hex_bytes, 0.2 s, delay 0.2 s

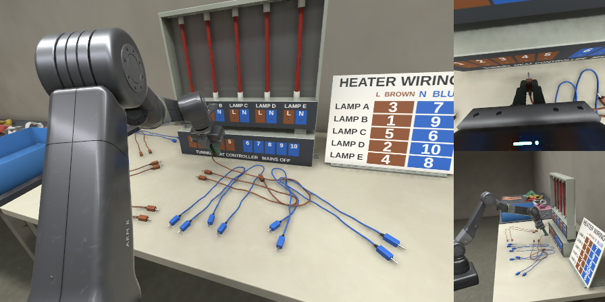R -76 369 735, 16 90 41, 93 0 -36, 12. Base. Camera 430, -4 45 89, 100 9 0

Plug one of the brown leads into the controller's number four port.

8557E080C8118187E8FF0800800800
